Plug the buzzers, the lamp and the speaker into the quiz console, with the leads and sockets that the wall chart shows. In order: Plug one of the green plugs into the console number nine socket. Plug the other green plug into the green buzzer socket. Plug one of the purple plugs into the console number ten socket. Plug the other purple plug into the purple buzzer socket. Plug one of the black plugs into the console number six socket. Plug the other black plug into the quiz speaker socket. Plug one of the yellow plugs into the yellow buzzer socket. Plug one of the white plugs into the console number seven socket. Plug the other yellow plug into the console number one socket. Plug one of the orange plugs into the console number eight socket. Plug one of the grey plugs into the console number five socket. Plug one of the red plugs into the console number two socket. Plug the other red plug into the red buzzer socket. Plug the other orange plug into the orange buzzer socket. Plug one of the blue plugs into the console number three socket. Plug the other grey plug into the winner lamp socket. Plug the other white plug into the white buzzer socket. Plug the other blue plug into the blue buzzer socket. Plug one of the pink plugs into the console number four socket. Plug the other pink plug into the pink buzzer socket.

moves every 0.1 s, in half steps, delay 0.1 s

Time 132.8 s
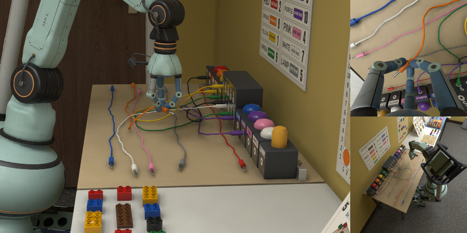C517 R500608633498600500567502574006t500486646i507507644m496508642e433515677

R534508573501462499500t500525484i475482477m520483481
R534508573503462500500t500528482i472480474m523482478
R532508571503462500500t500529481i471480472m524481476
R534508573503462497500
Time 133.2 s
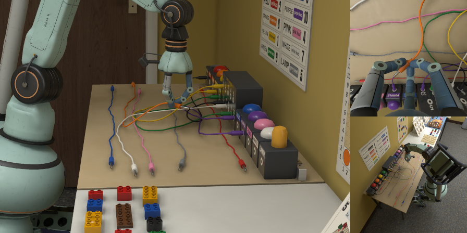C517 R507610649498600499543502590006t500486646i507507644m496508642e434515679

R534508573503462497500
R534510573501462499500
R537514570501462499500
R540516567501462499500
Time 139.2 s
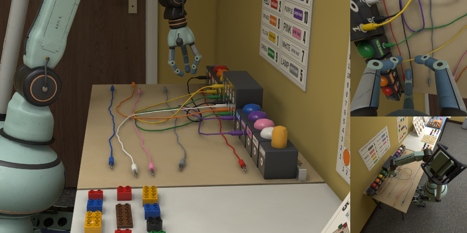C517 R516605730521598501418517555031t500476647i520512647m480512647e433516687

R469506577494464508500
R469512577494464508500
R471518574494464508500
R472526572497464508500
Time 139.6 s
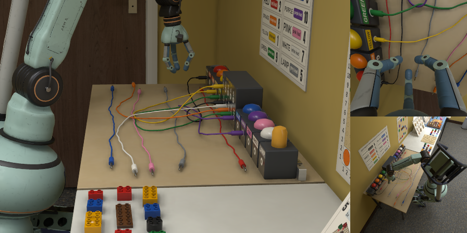C517 R508606749514599500405514527031t500476647i520512647m480512647e437518693

R472534569497464508500
R473542567497464508500
R475544563497466508500
R478542555498470507500
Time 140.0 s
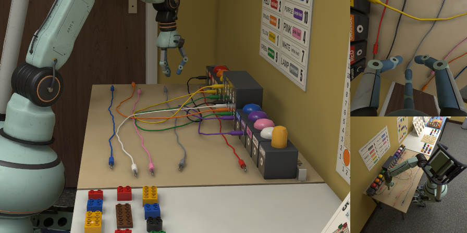C517 R502614764508600500400508500031t500476647i520512647m480512647e442523702

R482536545498474507500
R487526532500480506500
R492514521500488503500
R496506510
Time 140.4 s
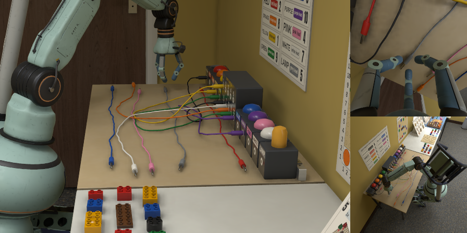C517 R498621773504600499402503482031t500476647i520512647m480512647e445528709

hold
hold
R496510498
R493522498
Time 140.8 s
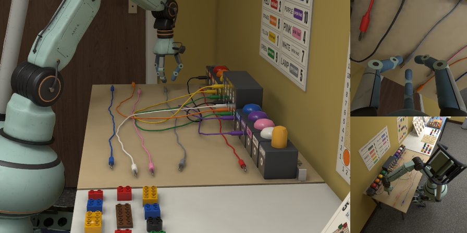C517 R498622774504600499402503481031t500476647i520512647m480512647e446529710

R492530500
R492534500501502499500
R494534500
R497528500
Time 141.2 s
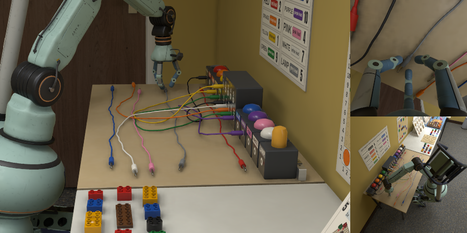C517 R496628773504600500402504482031t500476647i520512647m480512647e446529711

R499520499
R500514500
hold
hold
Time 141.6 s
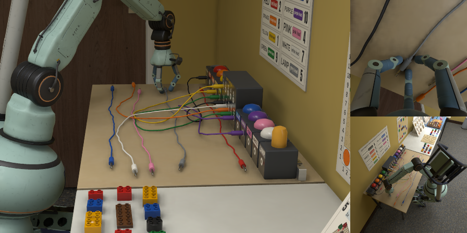C517 R496631773504600500402504482031t500476647i520512646m480511646e447530712

Rt500505500i496498500m503498501
hold
Rt500505500i496498500
Rt500505500i496498500m504498500
R503508497500500500500t500505500i496498500
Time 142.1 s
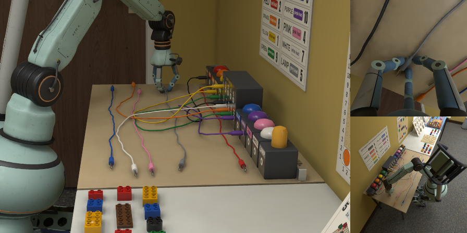C517 R496631774504600500402504482023t500482647i517510646m482510646e447530712

Rt500505500m503498501
Rt500501499i501500500m499500500
Rt500512494i487491493m513492493
R500508500t500523486i474484481m526484481
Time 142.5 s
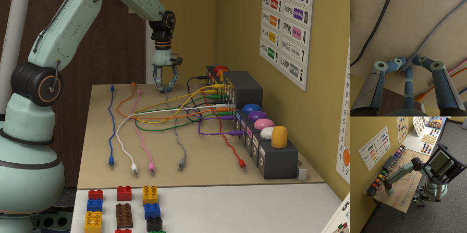C517 R496631773504600500402504482019t500484647i515509646m484509646e447530712

Rt500530479i466479470m534480471
Ri469479472m526482478
Rt500530480i473479475m520481481
Rt500528481i474478475
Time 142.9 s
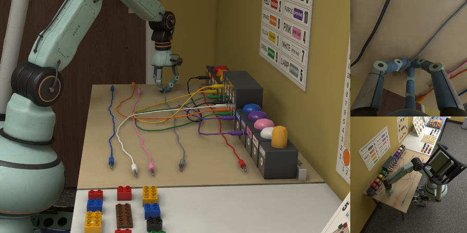C517 R496632773504600500402504482007t500487645i508509643m496508642e447530712

Ri474477475m518479481
hold
R499500499
R502490493
R506474483t500528482i478478478m515480485
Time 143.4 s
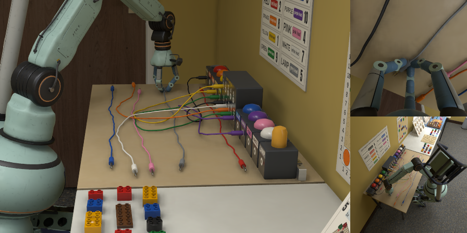C517 R496632773504600500402504482007t500487645i508509643m495508642e447530712

R509450472500510500500t500523486i484480485m508483491
R514432462500522500500i485481486m507483492
R517422451501530499500t500521488i481485485m514486487
R520420442501534499500t500523487i479484483m517486486
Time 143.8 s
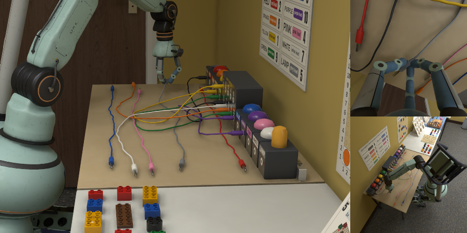C517 R498620766504600500400504493007t500486646i508508644m495508642e444526706

R523432428500536500500t500526484i476482479m520484482
R526444414500538500500t500528482i473480476m522482479
R526464406501538499500t500529481i472480474m523481477
R526480400501536499500
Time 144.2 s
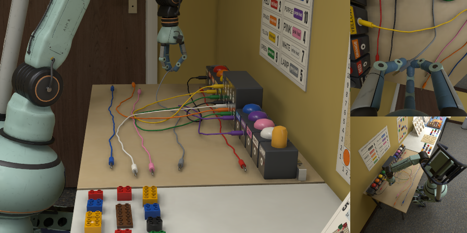C517 R503606750505600501402505520007t500486646i508509643m496508642e439520696

R525490399500536500500
R525492399500536500500
R526492397501536499500
R526494397501536499500
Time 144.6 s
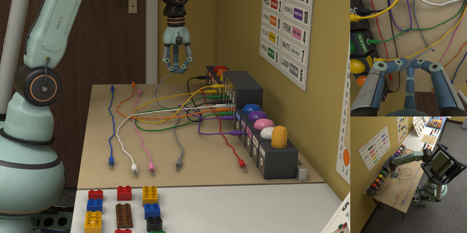C517 R509604728505600501411504546007t500486646i508509643m495508642e434516688

R525494399500536500500
R526494397499536499500
R528494396499536499500
R526494397501536499500
